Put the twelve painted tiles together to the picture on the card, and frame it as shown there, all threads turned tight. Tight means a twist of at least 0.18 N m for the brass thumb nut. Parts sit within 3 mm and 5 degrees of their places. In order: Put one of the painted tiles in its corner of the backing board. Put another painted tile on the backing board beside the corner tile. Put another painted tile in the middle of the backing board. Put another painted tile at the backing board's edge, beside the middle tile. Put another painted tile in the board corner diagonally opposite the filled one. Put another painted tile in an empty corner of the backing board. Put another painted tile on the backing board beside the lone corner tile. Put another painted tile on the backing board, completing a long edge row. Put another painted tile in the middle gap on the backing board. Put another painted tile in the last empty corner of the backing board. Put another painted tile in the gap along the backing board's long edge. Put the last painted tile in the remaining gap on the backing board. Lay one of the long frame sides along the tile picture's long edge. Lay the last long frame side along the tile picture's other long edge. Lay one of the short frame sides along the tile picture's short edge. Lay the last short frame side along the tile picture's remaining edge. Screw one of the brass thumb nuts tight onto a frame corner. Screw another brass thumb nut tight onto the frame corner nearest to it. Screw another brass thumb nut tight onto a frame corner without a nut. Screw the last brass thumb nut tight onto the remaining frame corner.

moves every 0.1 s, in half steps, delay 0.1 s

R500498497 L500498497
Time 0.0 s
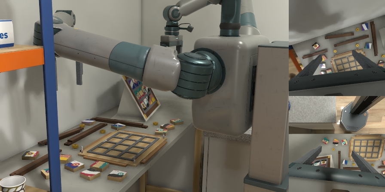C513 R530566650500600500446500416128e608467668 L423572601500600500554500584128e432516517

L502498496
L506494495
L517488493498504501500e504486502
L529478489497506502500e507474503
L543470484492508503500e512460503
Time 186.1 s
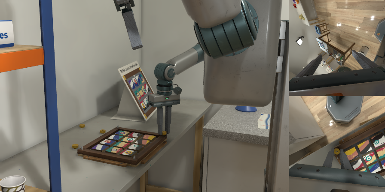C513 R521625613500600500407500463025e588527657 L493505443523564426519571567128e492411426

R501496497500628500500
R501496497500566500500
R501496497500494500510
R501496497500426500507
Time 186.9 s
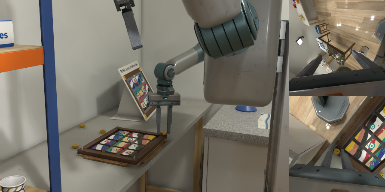C513 R521624613500600500402500481032e588527657 L493505443523564426519571567128e492411426

R503498497500346500500
R501498497500346500500
R501498497500346500500
R501498497500346500500e491492503
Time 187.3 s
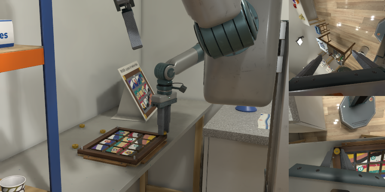C513 R521624613500600500440500420032e588527657 L493505443523564426519571567128e492411426

R501498497500346500500
R501498497500346500500
R501498497500346500500
R502498499501346502500
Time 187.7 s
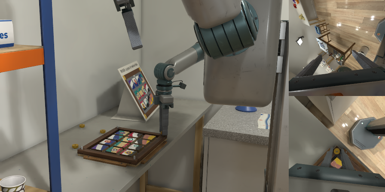C513 R521625613500600500520499402032e587526657 L493505443523564426519571567128e492411426

R502498499501346502500
R501498497501346502500
R501496497500346500500
R501496497500346500500
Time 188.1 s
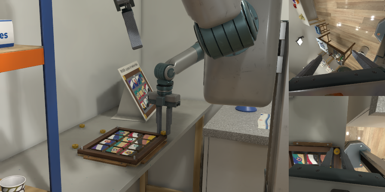C513 R521625613500600500591500459032e586525657 L493505443523564426519571567128e492411425

R501498497500346500500
R501498497500346500500
R501498497501346502500
R501498497501346502500
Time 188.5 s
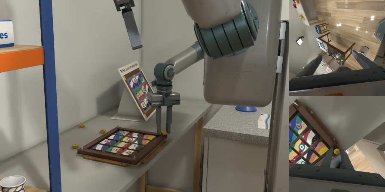C513 R521624613500600500591500541032e586525658 L493505443523564426519571567128e492411425

R501498497500346500500
R501498497500346500500
R501498497500354500500
R501498497500368500500
